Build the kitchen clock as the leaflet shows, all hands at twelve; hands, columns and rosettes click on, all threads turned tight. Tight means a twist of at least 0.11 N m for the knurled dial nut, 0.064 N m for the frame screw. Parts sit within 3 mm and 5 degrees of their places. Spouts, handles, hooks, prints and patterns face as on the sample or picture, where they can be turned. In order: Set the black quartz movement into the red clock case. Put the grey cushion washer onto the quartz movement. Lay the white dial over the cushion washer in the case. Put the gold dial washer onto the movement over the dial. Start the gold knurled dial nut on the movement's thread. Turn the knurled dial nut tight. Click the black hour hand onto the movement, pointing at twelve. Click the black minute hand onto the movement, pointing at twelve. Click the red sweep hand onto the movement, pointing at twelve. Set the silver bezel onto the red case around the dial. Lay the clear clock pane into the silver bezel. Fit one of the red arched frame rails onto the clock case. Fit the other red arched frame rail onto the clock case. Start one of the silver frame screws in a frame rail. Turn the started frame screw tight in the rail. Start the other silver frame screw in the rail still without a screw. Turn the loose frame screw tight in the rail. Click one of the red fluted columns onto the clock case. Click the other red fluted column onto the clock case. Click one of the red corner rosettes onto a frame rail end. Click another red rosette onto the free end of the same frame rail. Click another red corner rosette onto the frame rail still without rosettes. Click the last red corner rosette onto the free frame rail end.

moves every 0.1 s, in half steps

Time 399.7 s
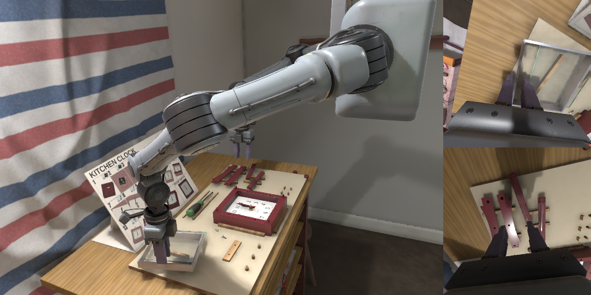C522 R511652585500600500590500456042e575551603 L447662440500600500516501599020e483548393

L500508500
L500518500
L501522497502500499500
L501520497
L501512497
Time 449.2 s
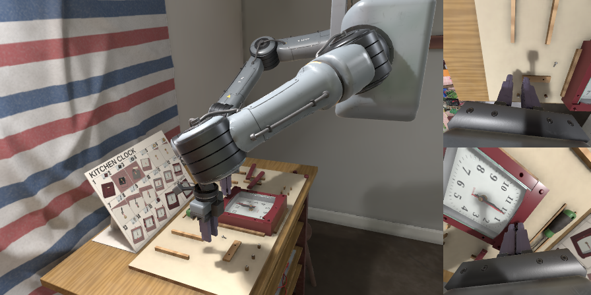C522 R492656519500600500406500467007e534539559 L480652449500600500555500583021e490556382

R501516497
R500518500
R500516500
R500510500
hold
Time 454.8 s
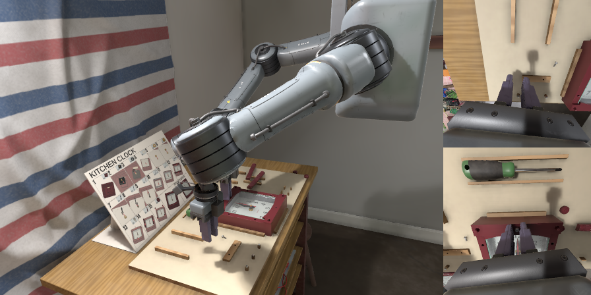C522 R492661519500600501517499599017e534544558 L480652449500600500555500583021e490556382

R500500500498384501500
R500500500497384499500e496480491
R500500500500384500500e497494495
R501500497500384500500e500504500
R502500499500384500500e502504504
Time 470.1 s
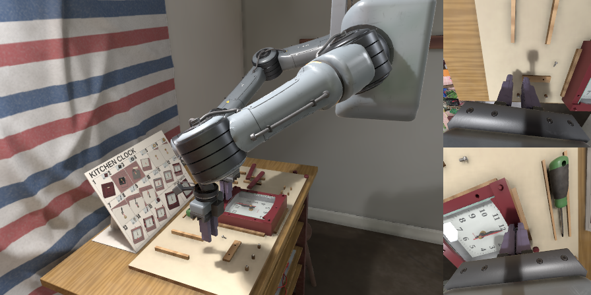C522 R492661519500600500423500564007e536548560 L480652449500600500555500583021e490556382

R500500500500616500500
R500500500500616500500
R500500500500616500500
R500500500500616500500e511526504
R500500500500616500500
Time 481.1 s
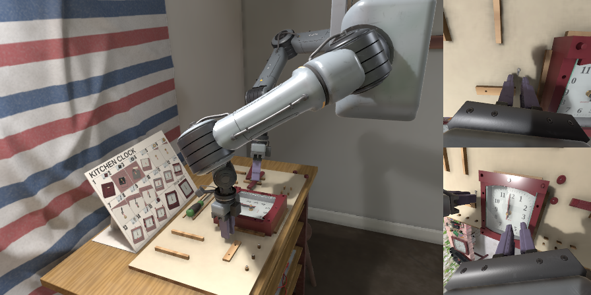C522 R520646522486595471497529596016e560536596 L492669475500600500555500583018e486566410

R523500503507418530500e528506522
R521498503505418531500e529506520
R520500504506418532500e536512525
R521500503507418534500e538514524
R523500503508420536500e536512521
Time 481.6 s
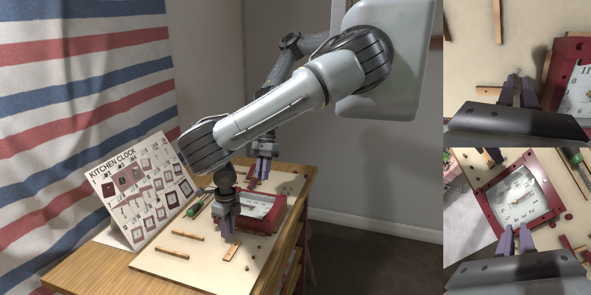C522 R526646523483592464424511564016e568539602 L492670475500600500555500583018e486567410

R521498503508420536500e535510519
R521498503510420535500e537514518
R519498502509428533500e528506513
R517500503507440530500e518494510
R512500501506458522500
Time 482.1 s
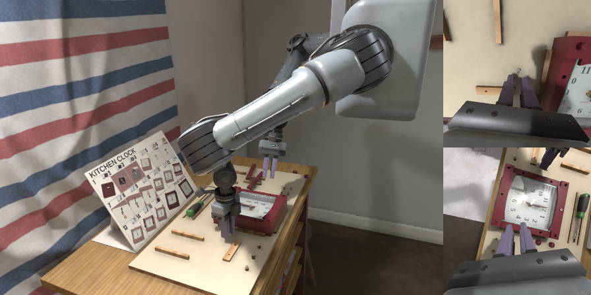C522 R531645524481589459402479500016e577541607 L492669475500600500555500583018e486566410

R509500500504474514500
R503500501501488506500
hold
R500500500500500500500
hold
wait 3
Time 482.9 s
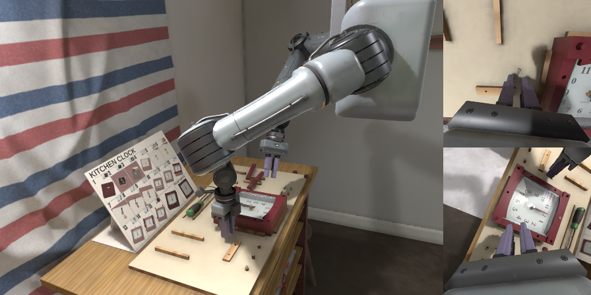C522 R532645524480588458405472488016e578540607 L492669475500600500555500583018e486566410

L500508500500504500500
L500518500500506500500
L500522500500506500500
L499518498
L498510501500502500500
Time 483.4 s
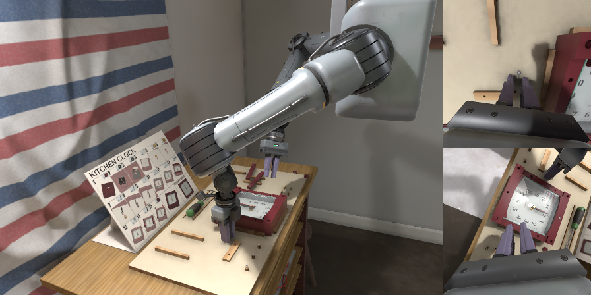C522 R532645524480588458405473488016e578540607 L492674475500600500558500581018e487568410

hold
hold
L500500500500500500482
hold
hold
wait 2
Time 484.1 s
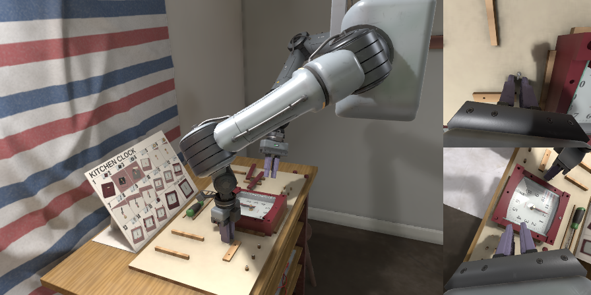C522 R532645524480588458405472488016e578540607 L492674475500600500559500581008e487568411

hold
hold
hold
L500486500
L502470499500502500500
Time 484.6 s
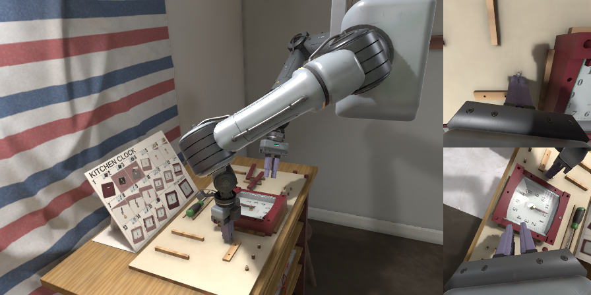C522 R532645524480588458405473488016e578540607 L492672475500600500559500581002e486568411

L504448505505508502500
L512432512512516503500
L522438523522530505500
L532456536532546507500
L542476544542558509500
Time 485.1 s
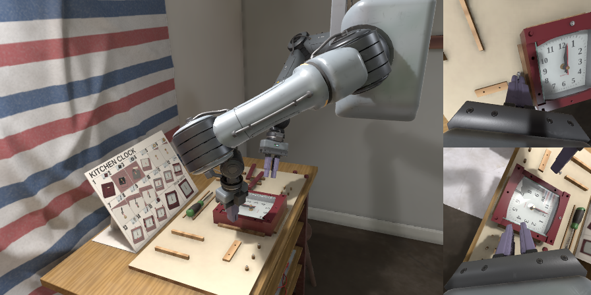C522 R532645524480588458405472488016e578540607 L498657482498598521580489559002e485562401

L549490550549564510500
L554494550551566510500e522506443
L554494550552568511500
L556494549552568513500
R499502498 L557494547550566512500
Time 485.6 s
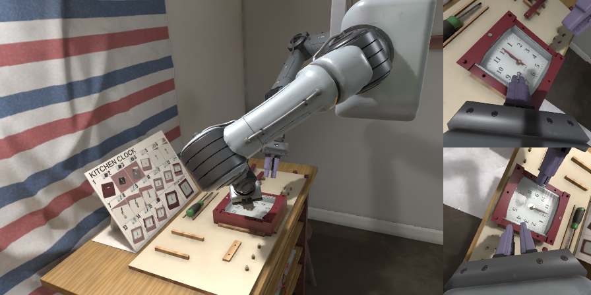C522 R532645524480588458405473488016e578540607 L513655495515579560599487493002e491564388

R493500485 L550494541544558510500
R482500466 L543496531539550508500
R472500440 L529498520527536505500
R464500422 L518498511515520504500
R467500434 L509500505507510501500
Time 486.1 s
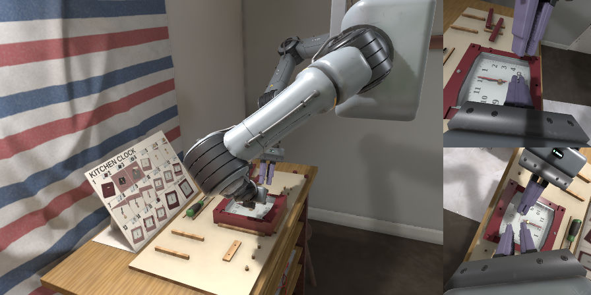C522 R527645512480588458405472488016e566543600 L522654502533563570591499458002e491567390

R480500456 L503502501
R491498480
hold
hold
hold
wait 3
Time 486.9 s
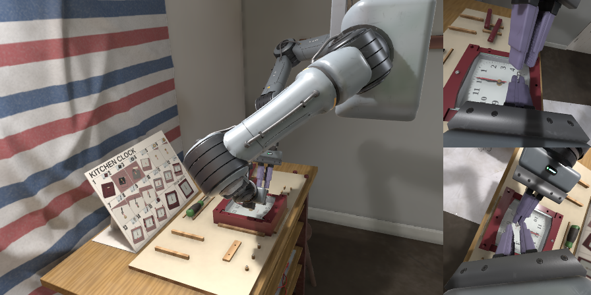C522 R524645506480588458405472488016e561545596 L522654502534562570590500456002e491568391

R498510496
R496518491
R495520489
R497518493
R498510496
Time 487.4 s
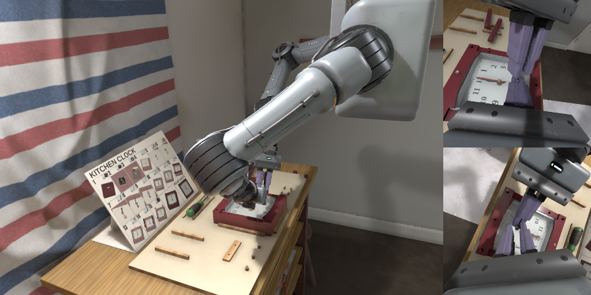C522 R523649504480588458405472488016e560548594 L522654502534562570590499456002e491568391

R499504498
hold
R500500500500500500484
hold
hold
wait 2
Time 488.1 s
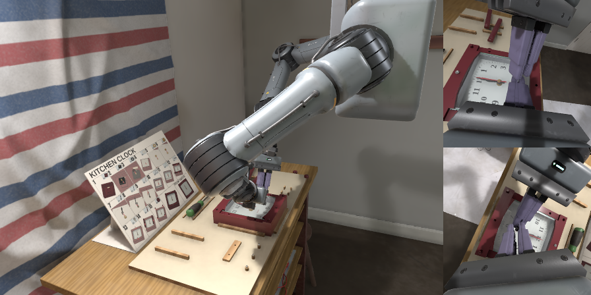C522 R523650504480588458405472488008e559548594 L522654502534562570590499456002e491568391

hold
hold
hold
L500500500500500500516
hold
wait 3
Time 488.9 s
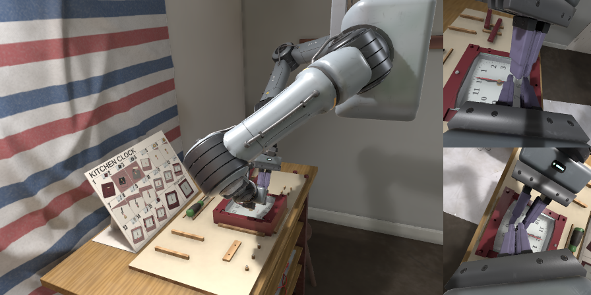C522 R523650504480588458405472488006e559548594 L522654502535562570590499456018e491568391

hold
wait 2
L491480480498500501500
R500496500500498500500 L479462459495500503500
R501478497503496501500 L465474443488500508500
R505462497506490499500 L457496436478500510500
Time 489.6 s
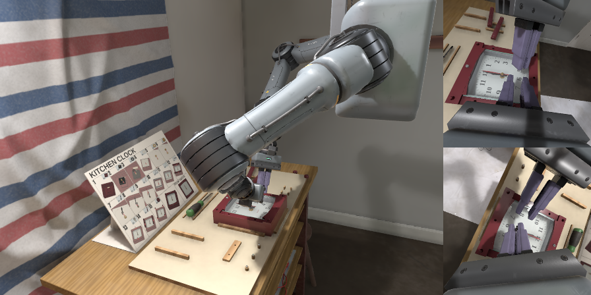C522 R523648504480589458405472486006e559547594 L518649494532566567590500457018e491561384

R515474493519476498500e458456471 L446506417467500515500e493450475
R524494489531460497500e430456440 L430508396459500521500e494442472
R532502483541444494500e413456406 L421508382455500521500e497448475
R537508485548434493500e408460377 L422508379455500521500e498452481
R530524488544440495500 L420506378453500522500
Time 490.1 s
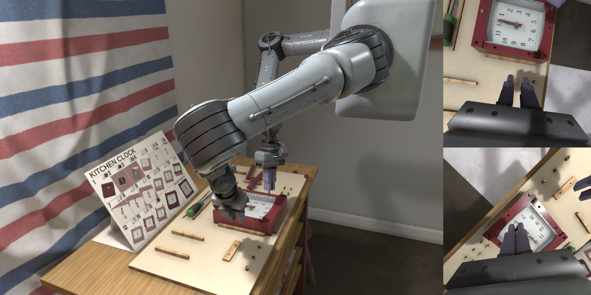C522 R530645501496598482420486441006e541535575 L499651466518591538590500457018e490547377

R524542489533456496500 L422504379453500522500
R515550495521474497500 L430504391458500519500
R507544497511486499500 L439504407464500517500
R503526501 L456502434473500513500
R500508500 L473500460484500509500
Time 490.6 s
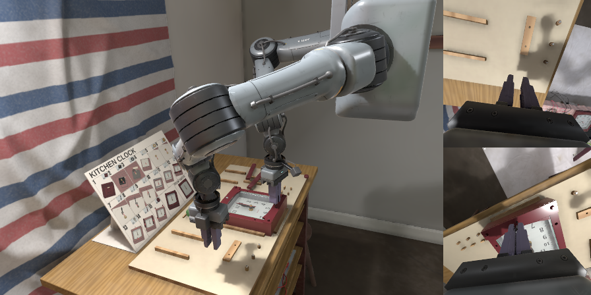C522 R534655499500600500436500423006e533540557 L482652440503600505590500457018e490541375

L487502482491500504500
hold
hold
hold
hold
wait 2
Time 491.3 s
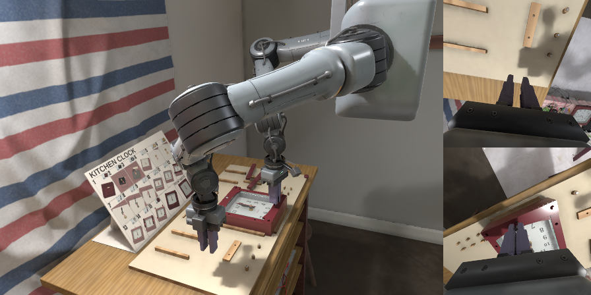C522 R533656499500600500436500423006e533540557 L480652436500600500590500457018e490541376

R503504497
R508508494
R506512495
R502516499
R500518500
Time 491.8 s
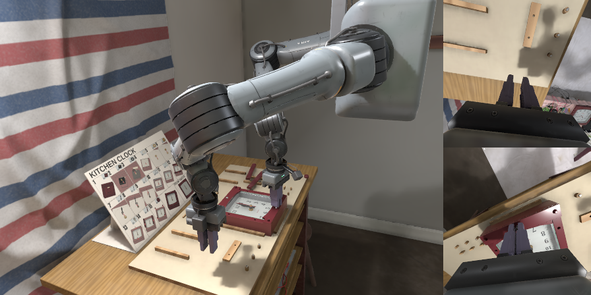C522 R535659499500600500436500423006e533542556 L480652436500600500590500457018e490541376

R500516500
R498510501
R498504501
hold
hold
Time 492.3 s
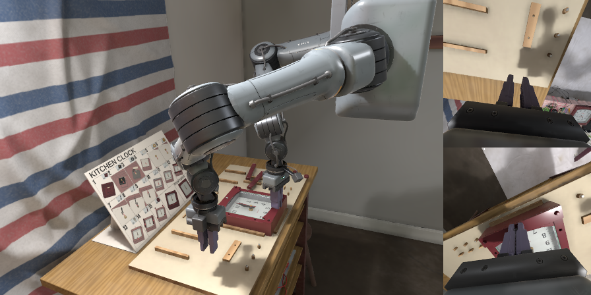C522 R535660498500600500436500423006e534543556 L480652436500600500590500457018e490541376

R498504501500550500500
R498504501500600500500
R498504501500616500500
R498504501502618499500
R498504501502618499500
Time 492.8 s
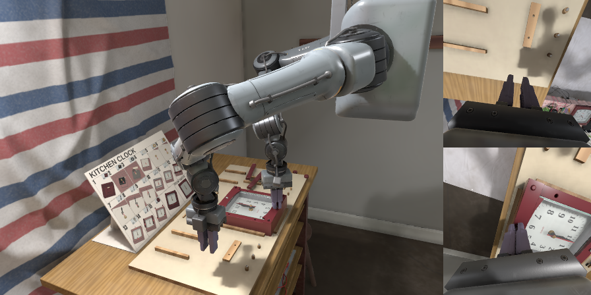C522 R535660498500600500400500494006e537552561 L480652436500600500590500457018e490541376

R498504501500618500500
R498504501500618500500
R498504501500618500500
R498504501500616500500
R498504501500616500500e517530508
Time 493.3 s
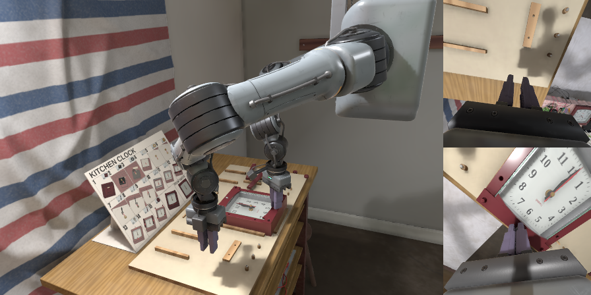C522 R535660498500600500460500592006e543562565 L480652436500600500590500457018e490541376

R500504500500618500500e505510502
R500504500500618500500e505508502
R500504500500618500500e502504499
R500504500500618500500e500502500
R500504500500616500500e499500498 Le498494501
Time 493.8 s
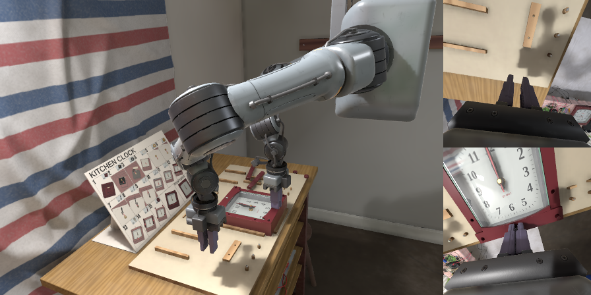C522 R535660498500600500565500576006e544564566 L480652436500600500590500457018e490541376

R500504500500618500500e503506497
R500504500500618500500e502504499
R500504500500618500500e499500498
R499504498499616498500e501502497
R499504498500618500500e498500496
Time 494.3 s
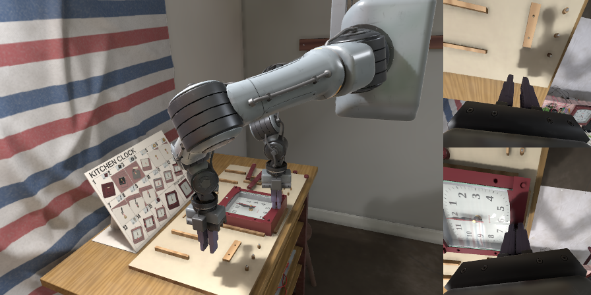C522 R535660498500600500597500475006e544564566 L480652437500600500590500457018e489541376

R499504498500618500500e502506499
R497504499500618500500e500502500
R497504499500618500500e505508502
R497504499500618500500
R498504501500618500500e520530506
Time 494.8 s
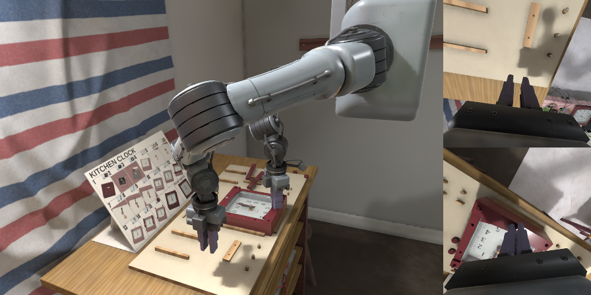C522 R535660498500600500520500402006e546567566 L480652436500600500590500457018e489541376

R496504502500608500510
R498504501500568500500
hold
hold
R498504496
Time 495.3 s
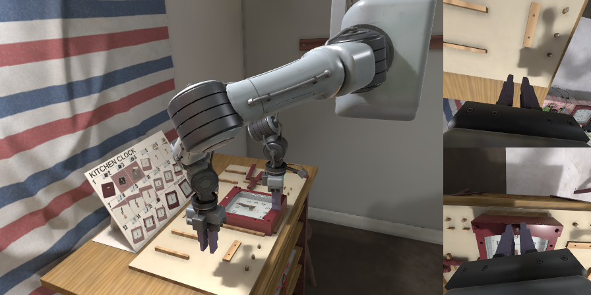C522 R535661498500600500479500402016e548571567 L480652436500600500590500457018e489541376

hold
hold
hold
R500498500500452500500
R500498500500402500500e480472496
R500500500498384501500
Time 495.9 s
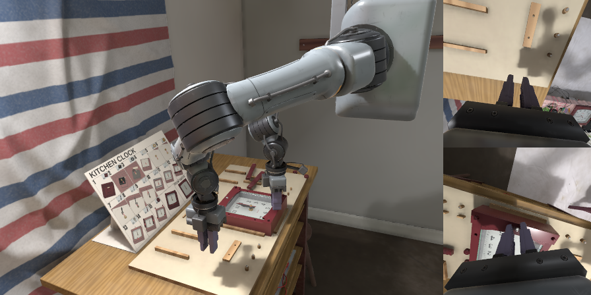C522 R535661498500600500505500400016e546568566 L480652436500600500590500457018e489541376

R500500500498384501500e479466492
R500500500500384500500
R500500500500384500500
R500500500500384500500e479464488
R500500500500384500500
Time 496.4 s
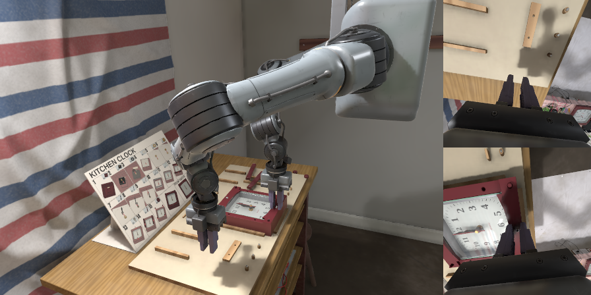C522 R535661498500600500596500471016e541558564 L480652436500600500590500457018e489541376

R500498500500384500500e479460483
R502500499500384500500
R500500500500384500500
R500500500499384498500e481460478
R500498500498384501500
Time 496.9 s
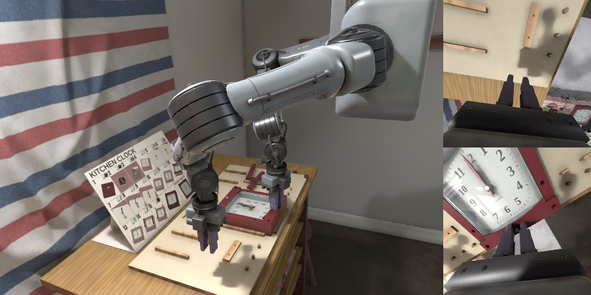C522 R535661499500600500568499573016e535548558 L480652436500600500590500457018e489541376

R499498498498382501500e482458471
R500500500500384500500e486468475
R500500500500384500500e494486487
R503500501500384500500e499498498
R500500500500384500500e501502502
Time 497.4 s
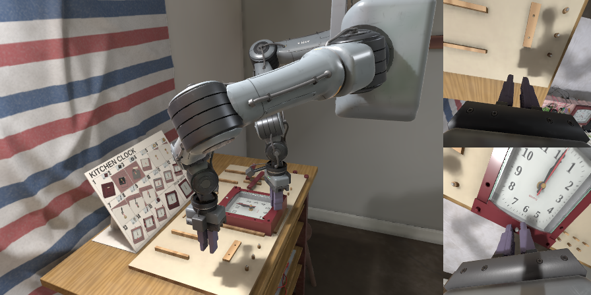C522 R535661498500600500463500593016e532541554 L480652436500600500590500457018e489541376

R500500500500384500500e500500500
R500500500500384500500e499498498
R500500500499384498500e499498498
R500500500499384498500e500500500
R500500500498384501500e501500502
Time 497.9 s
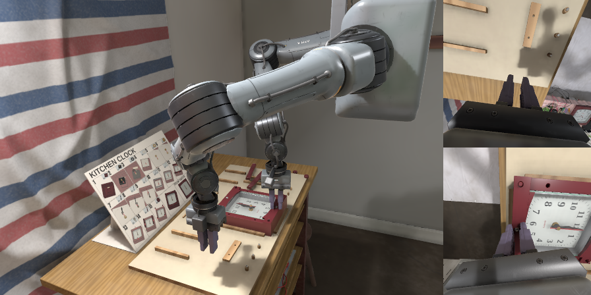C522 R535661499501600500400500508016e532541553 L480652436500600500590500457018e489541376

R500500500498382501500e502502504
R500500500500382500500e497494495
R500500500500392500484
R500498500500434500500
R500500500500478500500
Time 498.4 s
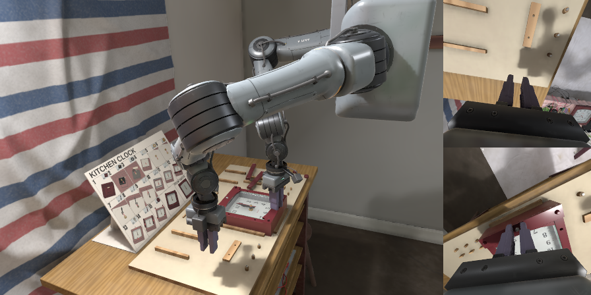C522 R535661499500600500436500423013e531538551 L480652436500600500590500457018e489541376

hold
hold
hold
R500500500500508500500
R500500500500550500500e514538535
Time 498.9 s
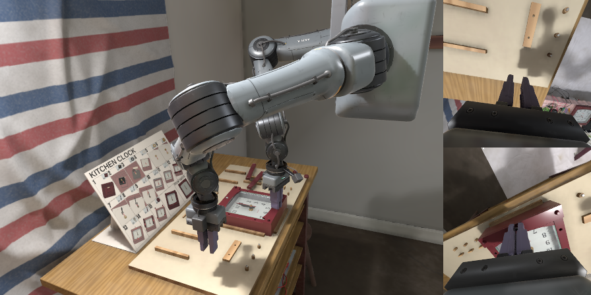C522 R535660498500600500432500427007e531538551 L480652436500600500590500457018e489541376

R500500500500594500500
R500502500500614500500
R500502500500616500500
R500502500500616500500
R500500500500616500500
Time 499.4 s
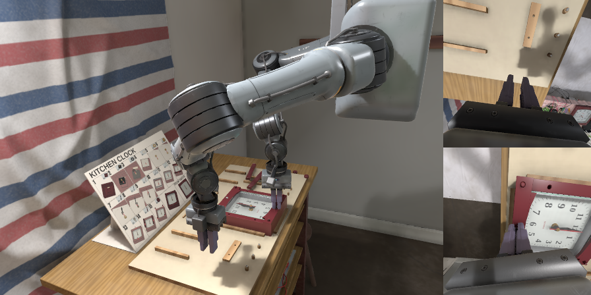C522 R535661499500600501403500526007e537551561 L480652436500600500590500457018e489541376

R500500500500616500500
R500500500500616500500
R500500500500616500500e517528512
R499500498500616500500e513522509
R500500500500616500500
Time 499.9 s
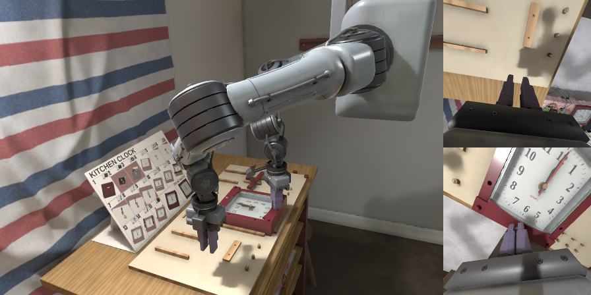C522 R535661498500600500481500598007e542560565 L480652436500600500590500457018e489541376

R500500500500616500500
R498502501500618500500e513520505
R498500501500616500500e497494499
R498500501500616500500e497496499
R500500500500616500500e499500498
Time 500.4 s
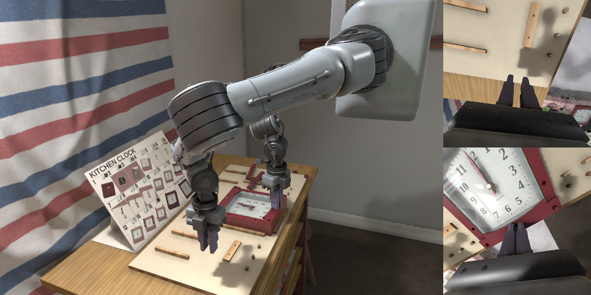C522 R535661498500600500573500568007e544564566 L480652436500600500590500457018e489541376

R500500500502616499500e502504499
R500500500502616499500e499500498
R500500500500616500500e497496499
R500500500500616500500e499500498
R500500500500618500500e497496499
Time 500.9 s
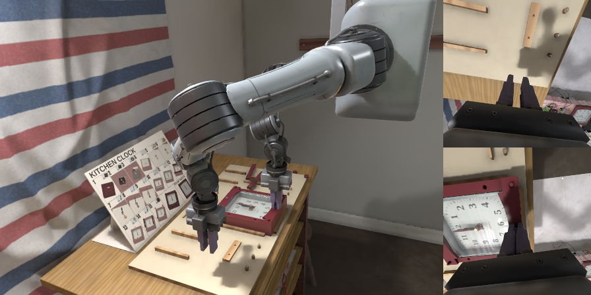C522 R535661498500600500589500454007e544564566 L480652436500600500590500457018e489541376

R500500500500616500500e500500500
R500500500500616500500e500500500
R500500500500616500500e503506501
R500500500500616500500
R500500500500608500510
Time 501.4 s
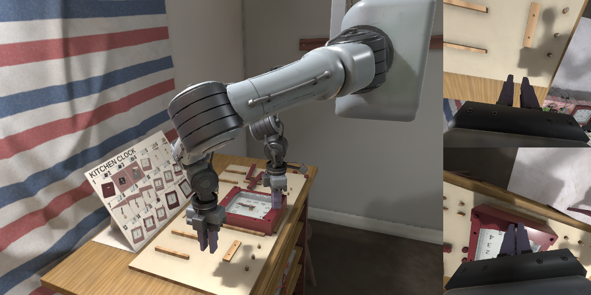C522 R535661498500600500499500400007e545566566 L480652436500600500590500457018e489541376

R500500500499568498500
R500500500499524498500
hold
hold
hold
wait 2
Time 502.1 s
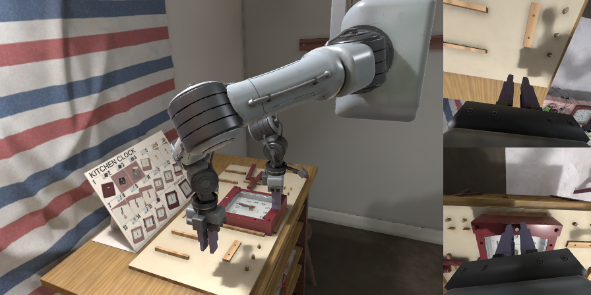C522 R535661498500600500479500402017e547569567 L480652436500600500590500457018e489541376

R500500500500450500500e487480495
R500500500500400500500
R500500500500384500500
R502500499500384500500e479464492
R500500500498384501500
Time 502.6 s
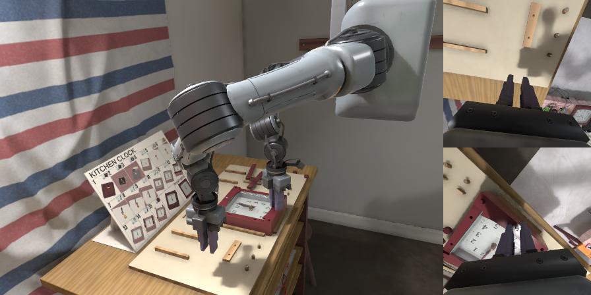C522 R535661498500600500557500418017e543562565 L480652436500600500590500457018e489541376

R498500501498384501500
R500500500500384500500e477460484
R502500499500384500500
R500498500500384500500
R500500500500384500500e479458479
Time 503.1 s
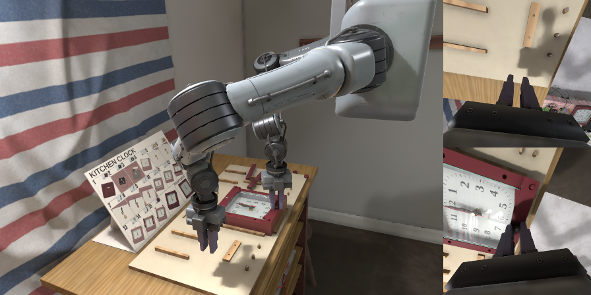C522 R535661499500600500599500516017e537552561 L480652436500600500590500457018e489541376

R499500498500384500500
R500500500500384500500
R501500502500384500500e484460474
R500500500500384500500e488470479
R500498500500384500500e495486489
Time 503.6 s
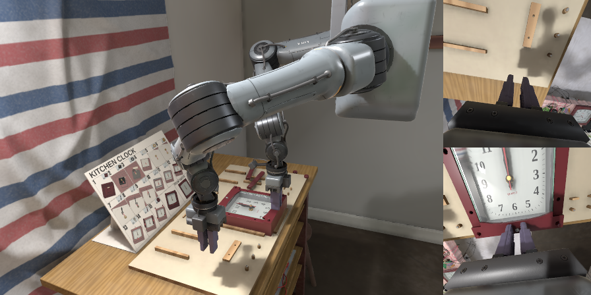C522 R535661498500600500529500596017e533542554 L480652436500600500590500457018e489541376

R501500502500384500500e499496498
R500500500497382499500e502502504
R499500498497384499500e502502504
R500500500500384500500e500502500
R500500500500384500500e501504502
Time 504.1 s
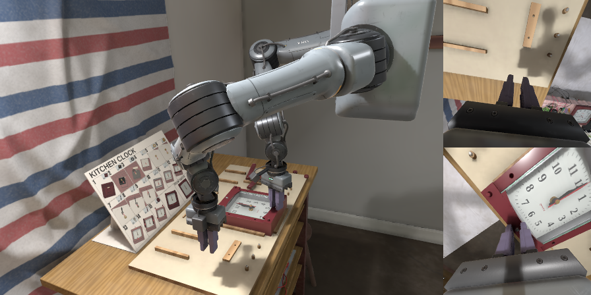C522 R535661498500600500435500576017e532541554 L480652436500600500590500457018e489541376

R500500500498384501500e501500502
R500500500498382501500e499496498
R500500500500382500500e500500500
R500500500500384500500e501502502
R500500500500384500500e497494495
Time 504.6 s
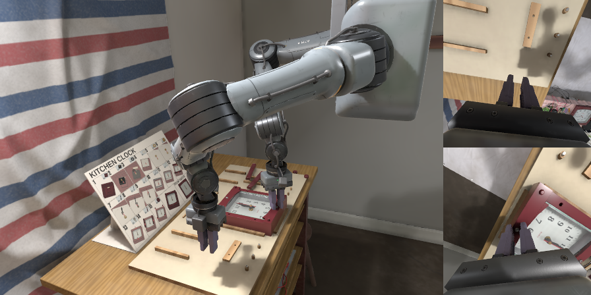C522 R535661498500600500407500464017e533541554 L480652436500600500590500457018e489541376

R500500500500392500483
R500500500500434500500
R500500500500478500500
hold
hold
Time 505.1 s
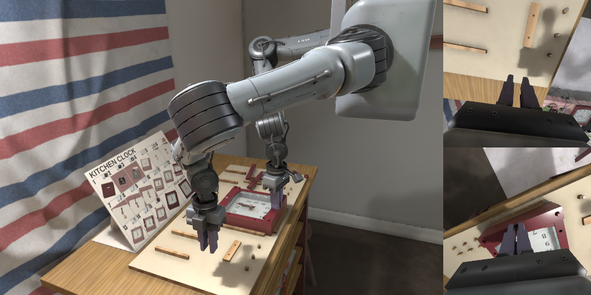C522 R535661499500600500437500422008e531538551 L480652436500600500590500457018e489541376

hold
R500500500500508500500
R499500498500550500500e514538535
R500500500500594500500
R500500500500612500500
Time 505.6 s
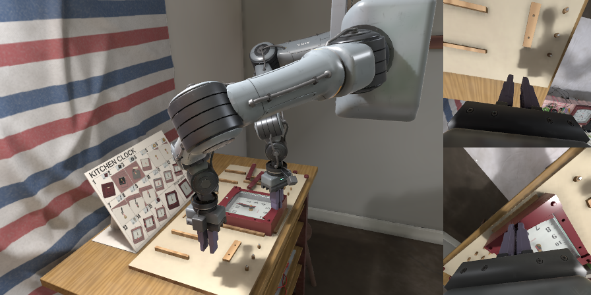C522 R535661498500600500413500450007e534545556 L480652436500600500590500457018e489541376

R498500501500616500500
R498500501500616500500
R500500500500616500500
R500500500500616500500
R500500500500616500500
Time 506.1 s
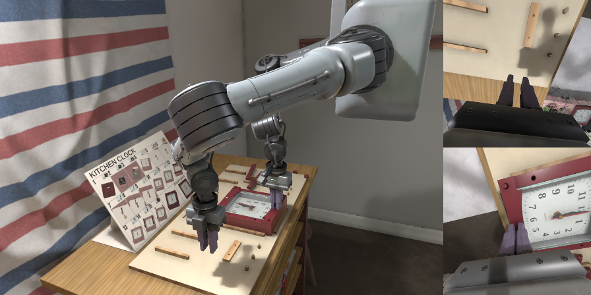C522 R535661498500600500417500556007e539556563 L480652436500600500590500457018e489541376

R500500500500616500500e515524513
R500500500500616500500
R500500500502616499500
R500500500502616499500
R500500500502616499500e508514503
